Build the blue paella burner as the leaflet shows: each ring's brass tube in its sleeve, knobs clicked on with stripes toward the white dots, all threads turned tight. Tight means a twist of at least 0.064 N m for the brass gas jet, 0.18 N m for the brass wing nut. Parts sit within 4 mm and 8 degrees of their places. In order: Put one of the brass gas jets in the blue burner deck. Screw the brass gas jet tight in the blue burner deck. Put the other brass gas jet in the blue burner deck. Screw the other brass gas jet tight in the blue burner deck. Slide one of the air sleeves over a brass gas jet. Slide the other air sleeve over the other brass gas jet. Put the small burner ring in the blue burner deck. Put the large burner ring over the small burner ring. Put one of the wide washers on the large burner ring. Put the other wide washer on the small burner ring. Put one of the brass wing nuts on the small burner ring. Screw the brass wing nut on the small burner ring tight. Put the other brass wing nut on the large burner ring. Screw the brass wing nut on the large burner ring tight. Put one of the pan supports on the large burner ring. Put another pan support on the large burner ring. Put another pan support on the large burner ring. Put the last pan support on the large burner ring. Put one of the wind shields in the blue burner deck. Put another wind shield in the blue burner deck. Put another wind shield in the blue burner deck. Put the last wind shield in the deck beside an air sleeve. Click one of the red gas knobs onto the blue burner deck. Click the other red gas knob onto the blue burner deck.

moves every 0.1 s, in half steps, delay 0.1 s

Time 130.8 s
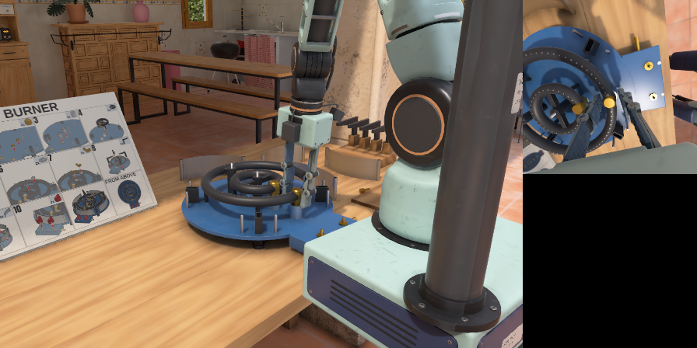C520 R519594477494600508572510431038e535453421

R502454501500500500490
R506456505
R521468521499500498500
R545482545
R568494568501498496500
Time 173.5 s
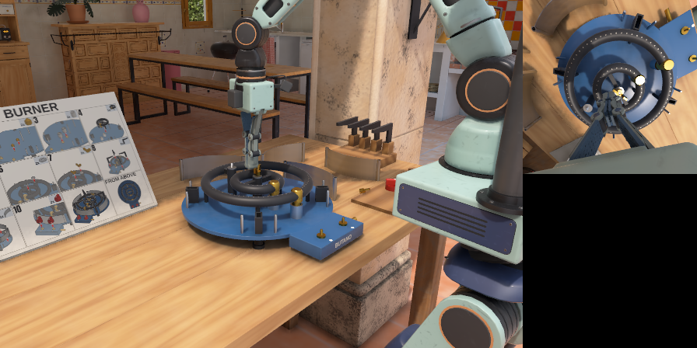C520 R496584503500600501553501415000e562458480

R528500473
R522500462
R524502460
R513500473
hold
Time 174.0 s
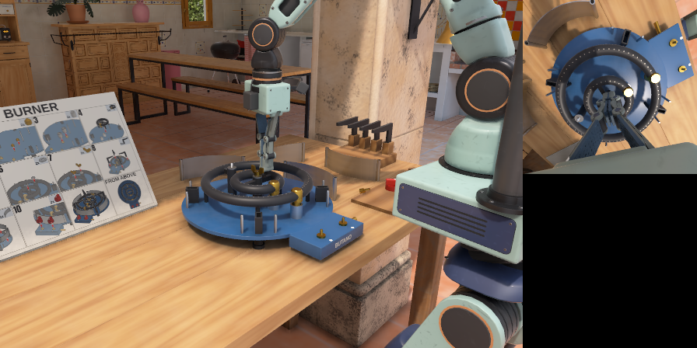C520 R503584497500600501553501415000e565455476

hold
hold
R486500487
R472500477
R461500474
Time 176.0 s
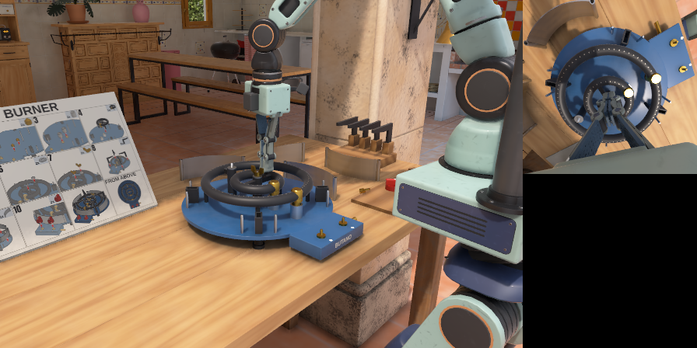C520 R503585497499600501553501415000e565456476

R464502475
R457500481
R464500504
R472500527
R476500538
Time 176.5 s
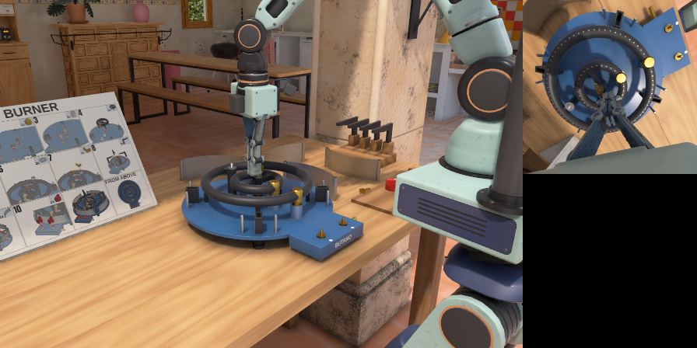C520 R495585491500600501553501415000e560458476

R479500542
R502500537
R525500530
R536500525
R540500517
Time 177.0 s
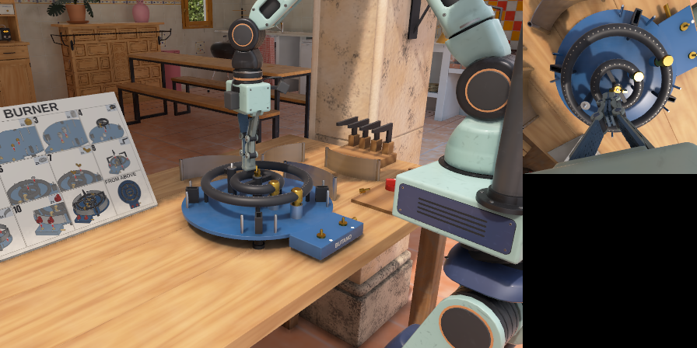C520 R493585501500600501553501415000e559460480

R536500494
R529500473
R523502464
R521502458
R499500461
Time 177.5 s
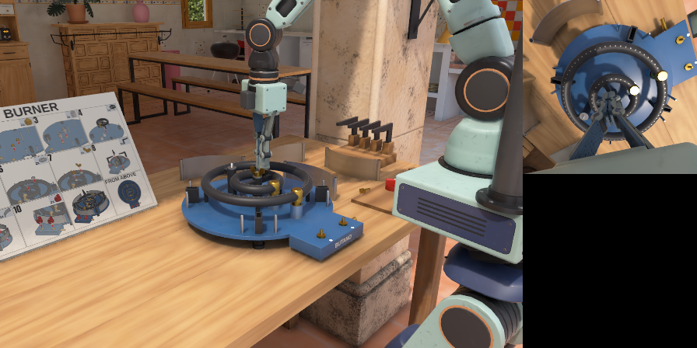C520 R502585498500600501553501415000e565456476

R476500469
R464500475
R459498481
R474494491
R491490498
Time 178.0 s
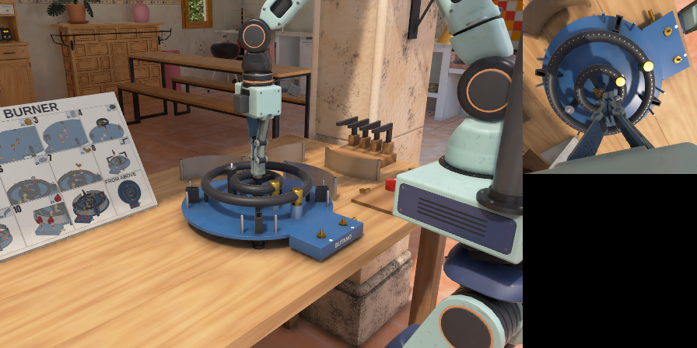C520 R496585491500600501553501415000e561457475

R498486501
R502484506501498502524
R505488526500486500500
R510490543500474500500
R508496533500480500500
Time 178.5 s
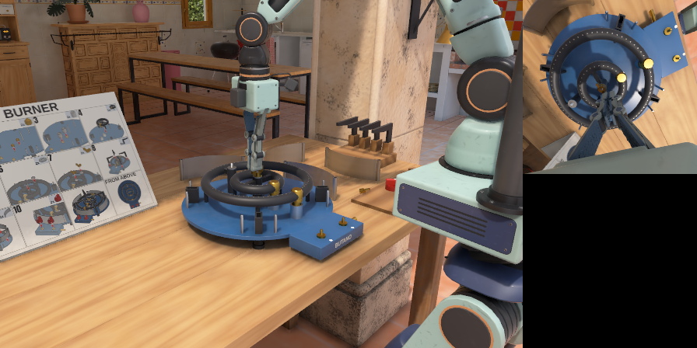C520 R496581493500600501556501417006e563456475

R503498512
hold
R500500500500500500500
hold
hold
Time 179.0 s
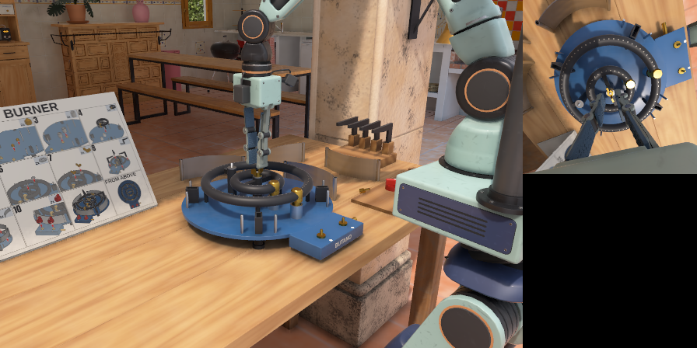C520 R497581497499600501564501423024e564457477

R499504498500482500500
R500510500500468500500
R502518501500476500500
R502520499500492500476
R499514498
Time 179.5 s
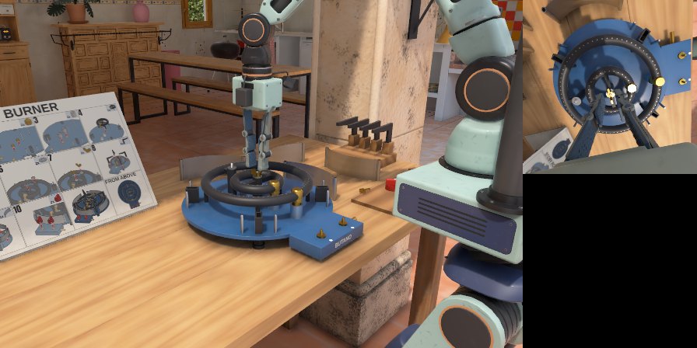C520 R497584497499600501575501434024e563458479

hold
R500500500500500500500
hold
hold
R500498500500506500500
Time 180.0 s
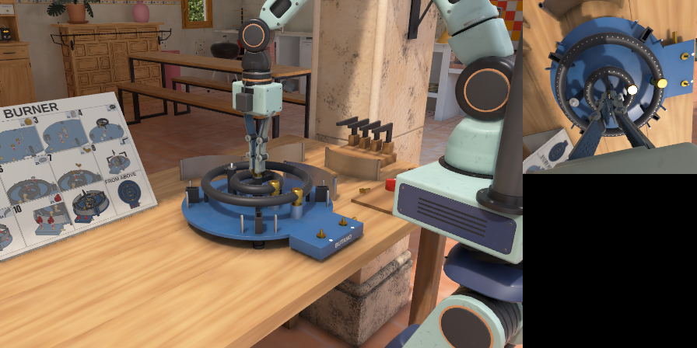C520 R497585497500600501575501434003e562458479

R500498500500534500500
R500498500500566500500
R500498500500580500500
R500498500500582500500
R500498500500582500500
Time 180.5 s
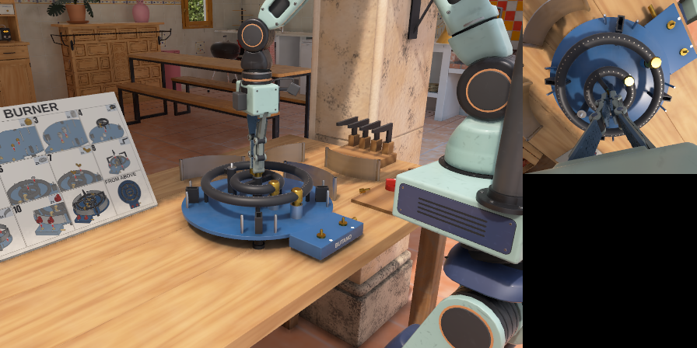C520 R497585497500600501528501404003e561458476

R500498500500582500500
R500498500500576500500
R500498500500570500500
R500498500500568500500
R500498500500568500500
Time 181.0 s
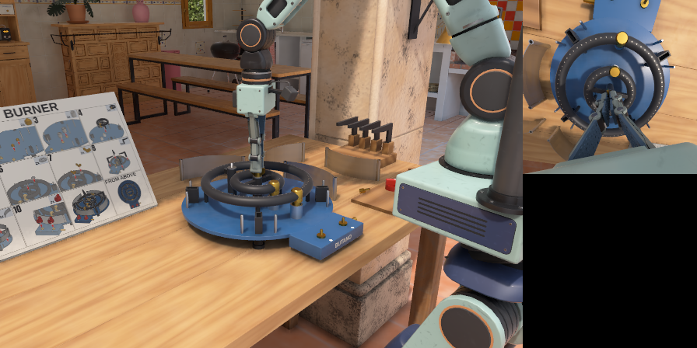C520 R497585497500600501459501409003e559457471

R500498500500568500500
R500498500500564500500
R500498500502542499500
hold
hold
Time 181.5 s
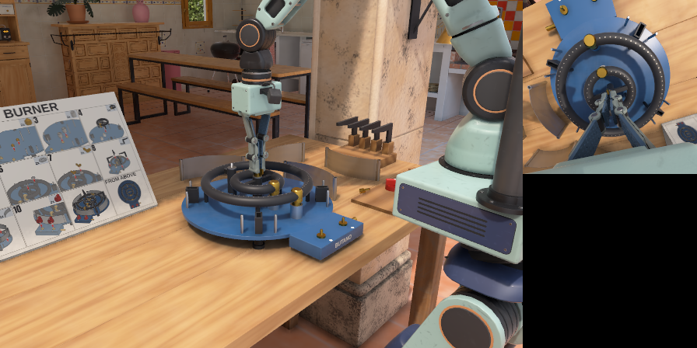C520 R497585497500600501425501433003e558457469

hold
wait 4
R500496500500502500512
hold
hold
hold
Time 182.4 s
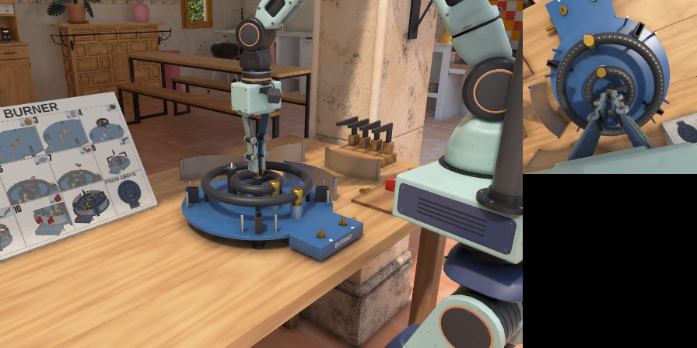C520 R497584497500600501425501434017e558457468

R502494499
R502480499
R514472506501500502532
R538478516501498502500
R569486530502494501500
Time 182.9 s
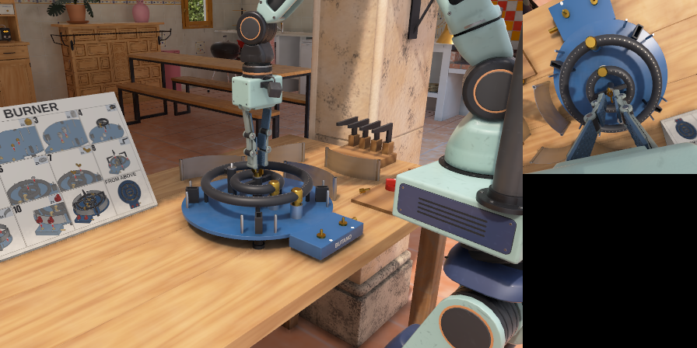C520 R498581497500600502425501434018e561455468

R596492543503492503500
R611496551504490505500
R620500554506488505500
R618502553506488505500
R618506553505488503500
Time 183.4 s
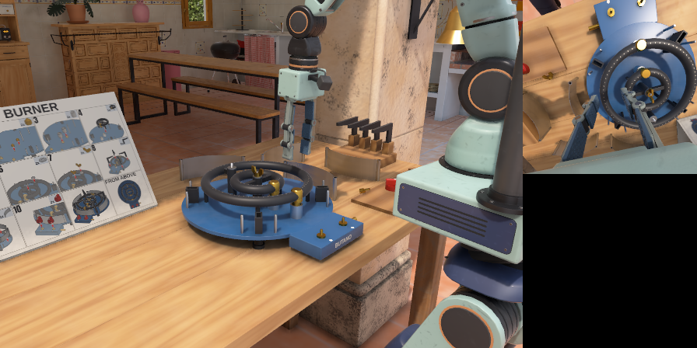C520 R524579509495600505430500428050e578449467

R618512553505488503500
R618520553506488505500
R610536547506490505500
R600558544505490503500
R577574536504490501500
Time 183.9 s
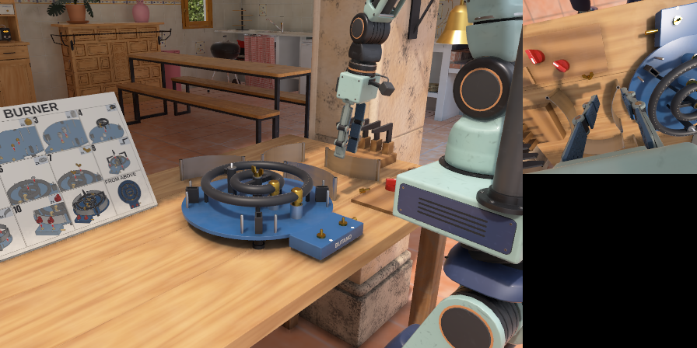C520 R555584524489599508438500421050e589447469

R550580523504492501500
R524568510504494501500
R507546502
R500526500
hold
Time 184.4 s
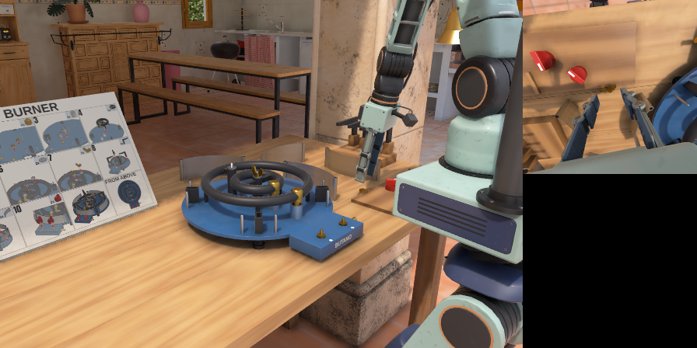C520 R567602530487599510444501417050e589453489

hold
hold
hold
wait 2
R500502500
hold
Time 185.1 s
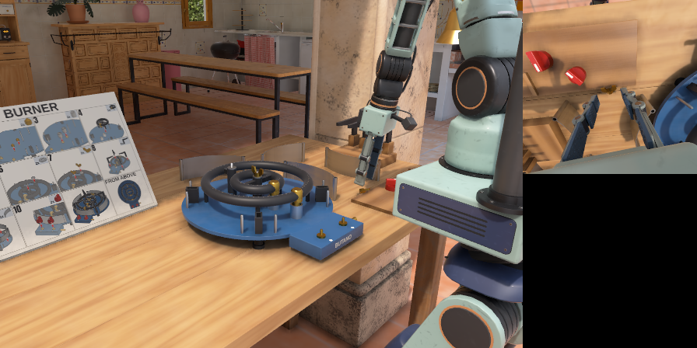C520 R567603530487599511444502417050e589453489

hold
hold
R500510500502498506500
R500516500507498510500
R502520501507500508500
R501520498
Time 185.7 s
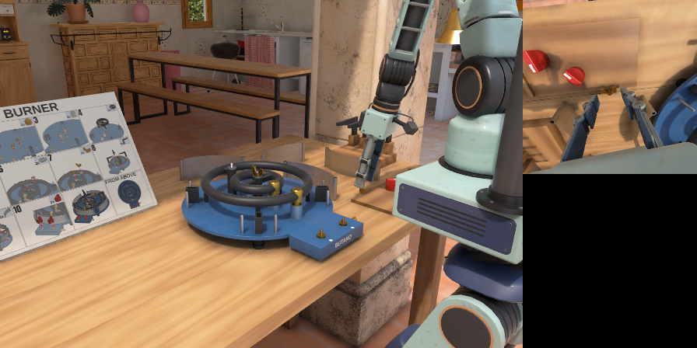C520 R567605530484598513444501417050e594454492

R498518499
R500516500
R501510502
R500504500500500500481
hold
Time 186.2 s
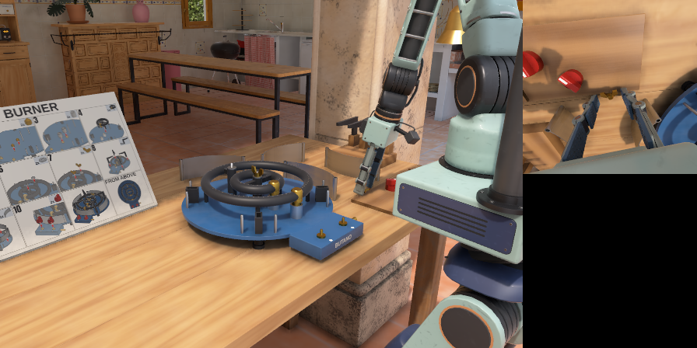C520 R568609529482597514444501417050e598457498

hold
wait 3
R501502502500500500494
hold
hold
hold
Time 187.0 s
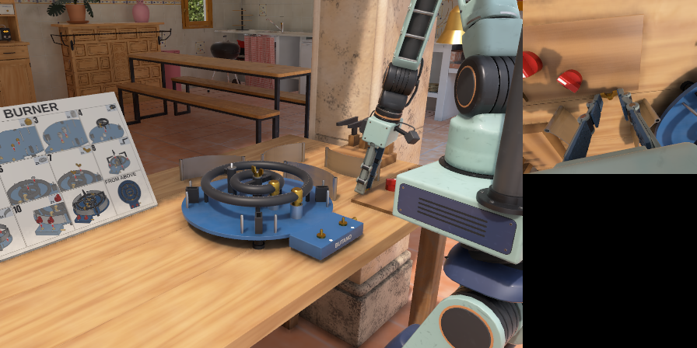C520 R567609529482597513444501417035e598457498

hold
R501480502499496498500
R498456501498490494500
R486444496495478489500
R472446491492468486500
R469448493491464482500
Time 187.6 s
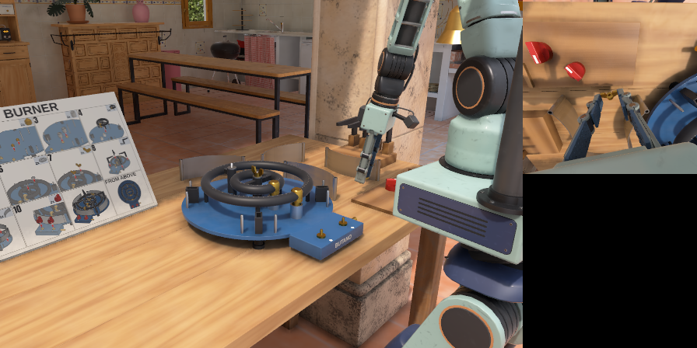C520 R564598528487599508458501409035e589452485

R464448490492460479500
R434448482493442471500
R403450474496422459500
R385460469503410453500
R376470468509406452500
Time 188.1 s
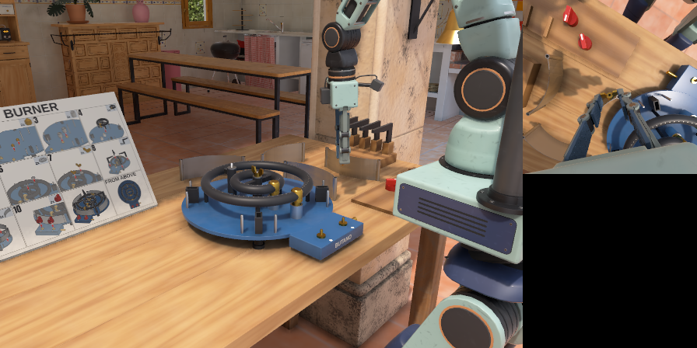C520 R547585524512599503509502400035e579451476

R371480467518404453500
R370486469526402459500
R370488467534402465500
R365488467540402472500
R363490465542406479500
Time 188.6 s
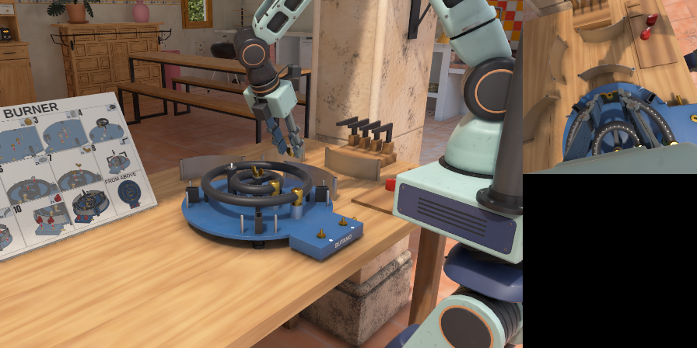C520 R509580514527581553588501453035e550461463

R363492465542410488500
R385500469536428494500
R414508475525448499500
R450516487513468502500
R484522494504486501500
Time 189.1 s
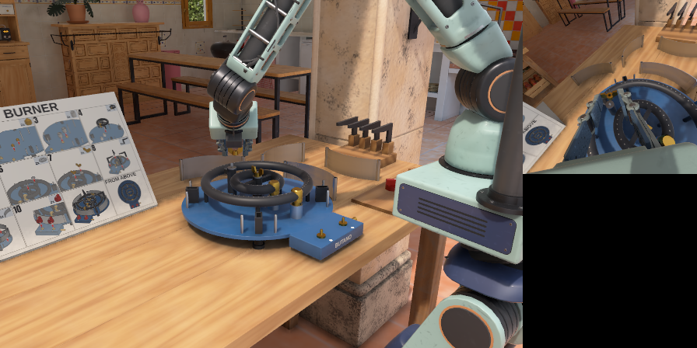C520 R482579506492560580600500509035e541467450

R499520498
hold
hold
hold
R502508501
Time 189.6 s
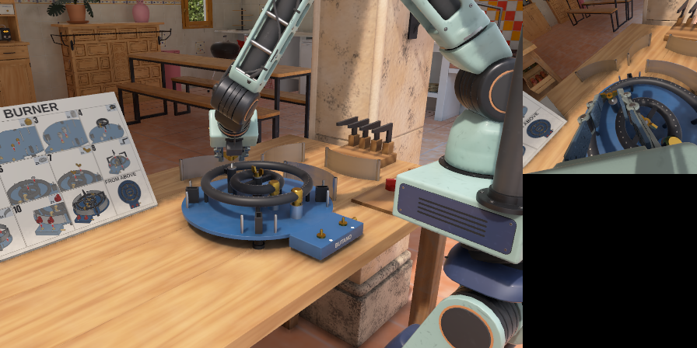C520 R481582506491560580599500511035e539469450

R503514503502500499500
R501518504
R500516500
hold
R500502500
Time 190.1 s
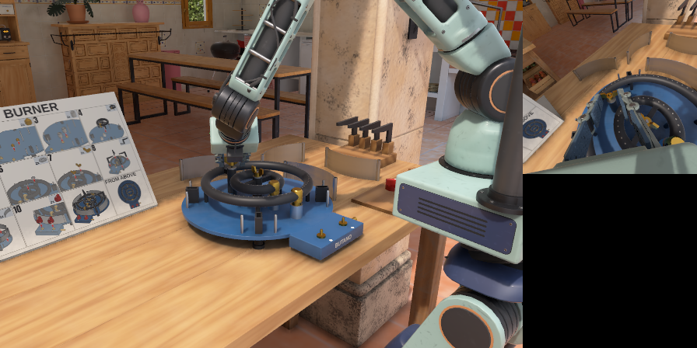C520 R482585506491559580599500511035e537471449

hold
hold
R500504500
R500508500500500500511
hold
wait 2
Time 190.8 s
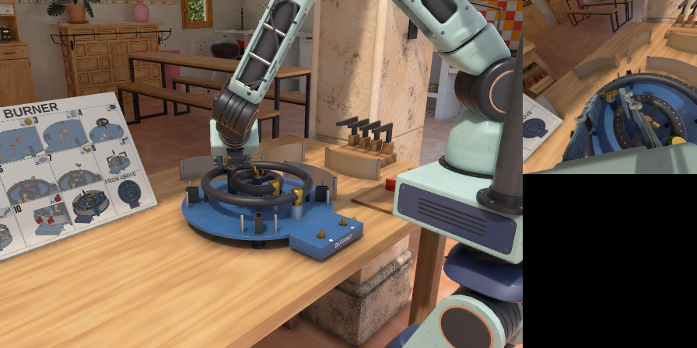C520 R482586506491559580599500511046e536471449

R500496500
R500482500
R500466500498502501500
R501466498488510501500
R502478499475522499460
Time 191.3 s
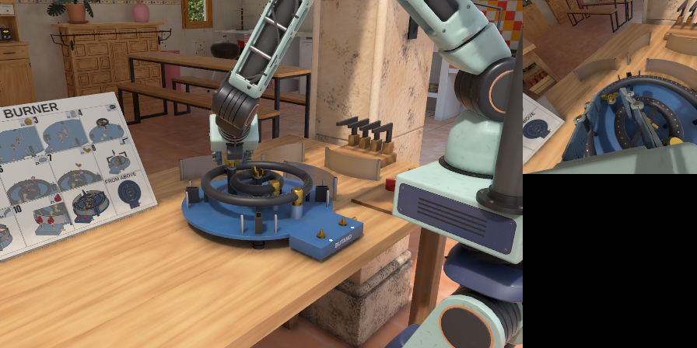C520 R482583506491560580599500511046e539469450

R502490501459538502460
R502496499445550506460
R499498496437556512461
R498500494435556519500
R496504495439554526500
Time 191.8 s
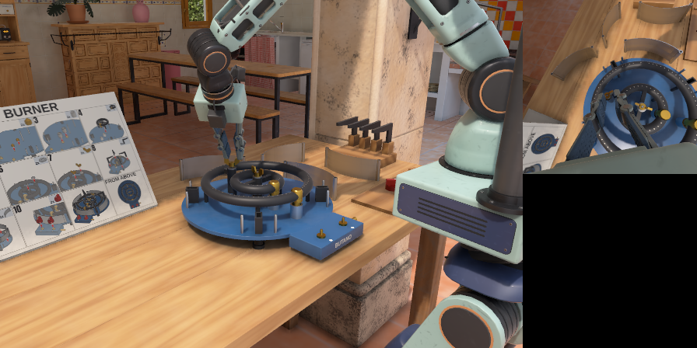C520 R482579506513589543595501469005e545466469

R495506497444554531500
R495506497458544527500
R498506499473530521500
R499516498484516511500
R498524501
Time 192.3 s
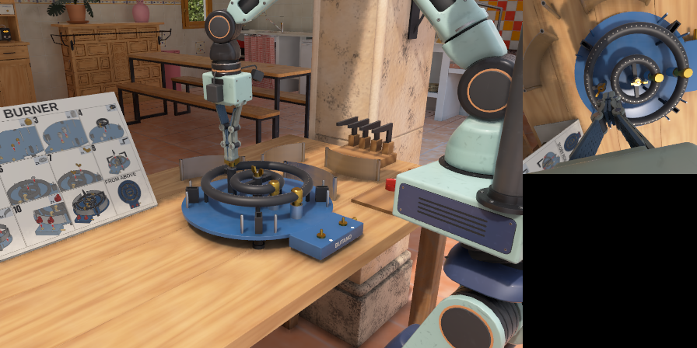C520 R482581505500600502576501435000e553465482

R486518510
R473506521
R469500528
R472502531
R494502535
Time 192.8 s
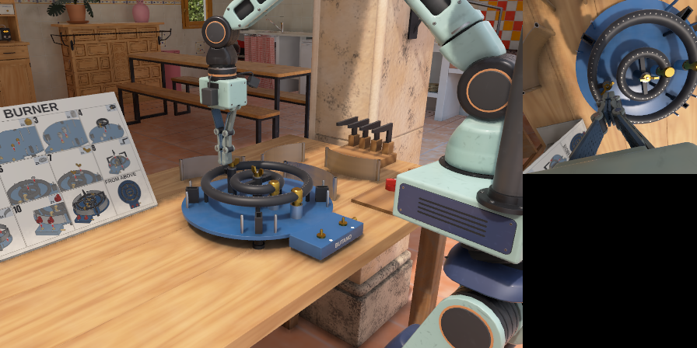C520 R476584509500600501576500435000e548470486

R515500535
R529500533
R534500530
R538500508
R535500484
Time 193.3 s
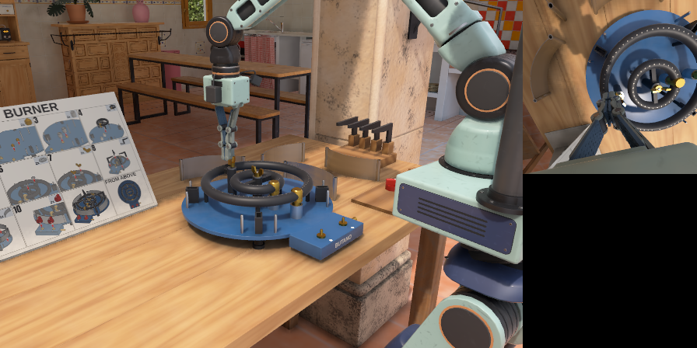C520 R481584518500600501576501435000e552469489

R533500471
R534500465
R510498464
R485500465
R471502465
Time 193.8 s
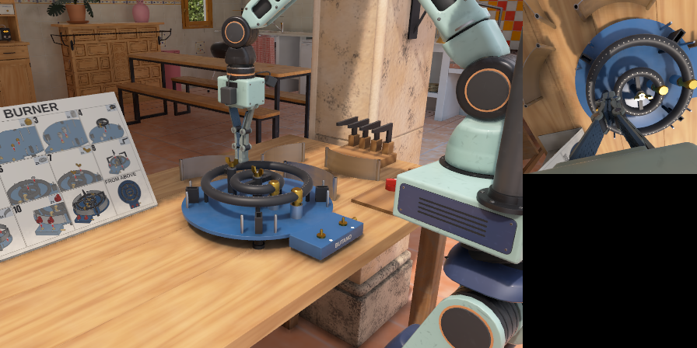C520 R487584511499600501576501435000e556464485

R465502466
R464500492
R465502516
R465500529
R468500534
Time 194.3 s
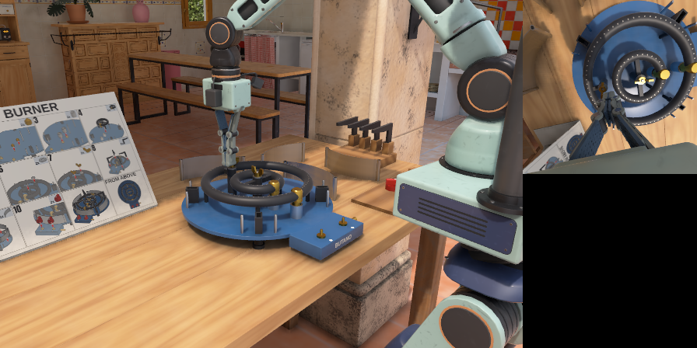C520 R480584507501600501576500435000e550468484

R492502536
R515500535
R529500533
R534500530
R536500508
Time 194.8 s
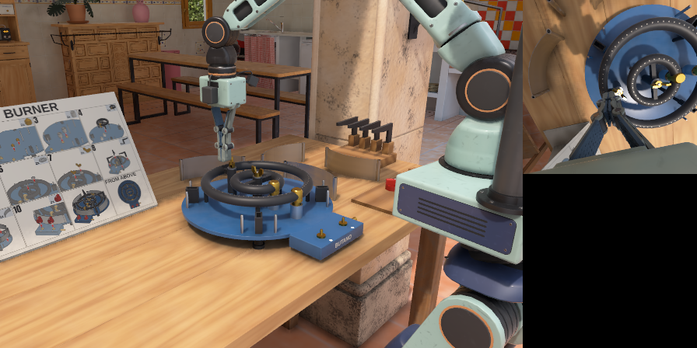C520 R478584516500600501576501435000e550471488

R533500486
R523500485
hold
R503500497
hold
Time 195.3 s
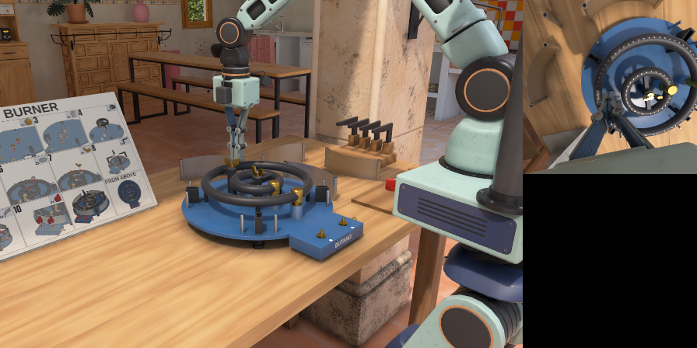C520 R485585516500600501576501435000e554467488

hold
hold
R498500499
R497500497
hold
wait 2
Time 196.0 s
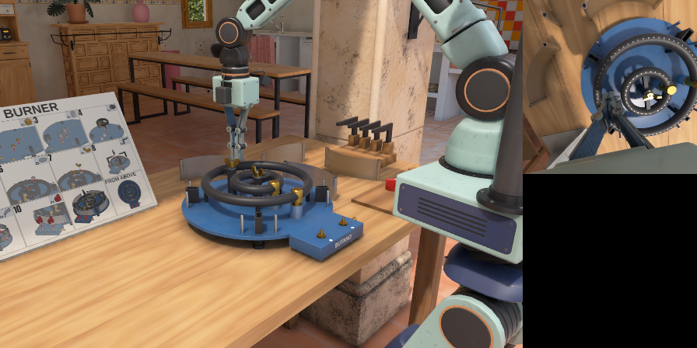C520 R485585515500600501576501435000e554467488

R510500485
R519500472
R508500464
R487500464
R472502462
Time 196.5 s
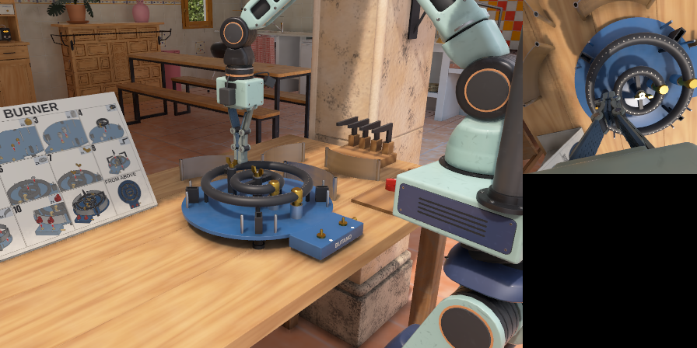C520 R487584510500600501575501434000e555465485

R465500466
R465500496
R466500518
R467500529
R470500534
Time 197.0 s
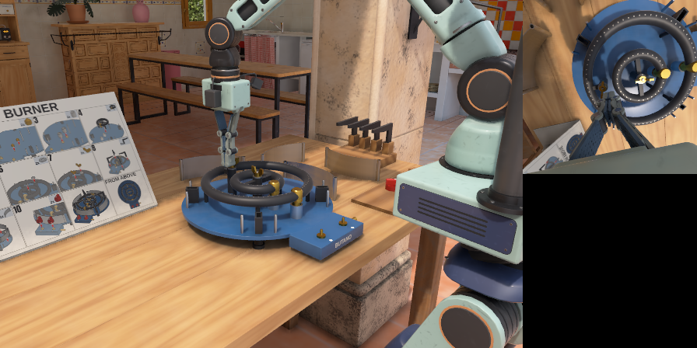C520 R479585507501600501576500435000e550468484

R492502536
R515502535
R529500533
R534500530
R538500508
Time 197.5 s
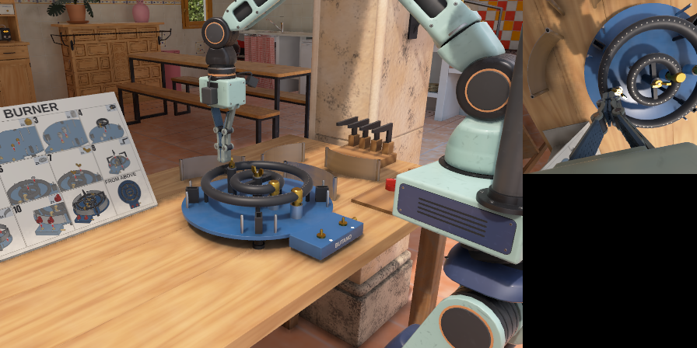C520 R478585515500600501576500435000e550471489

R535500484
R533500471
R534500465
R523502458
R490498459
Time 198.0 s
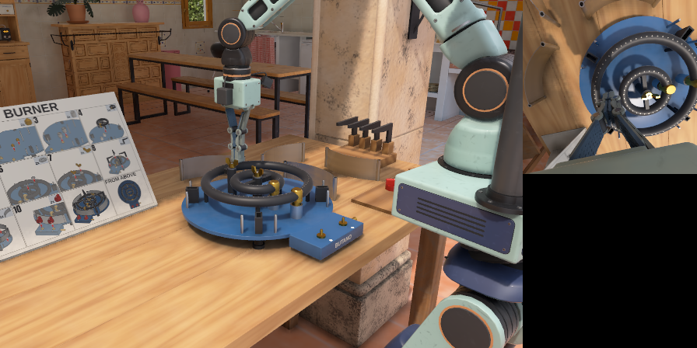C520 R487585513499600501575501434000e555465486

R471502465
R464502469
R464502492
R465502515
R465500529
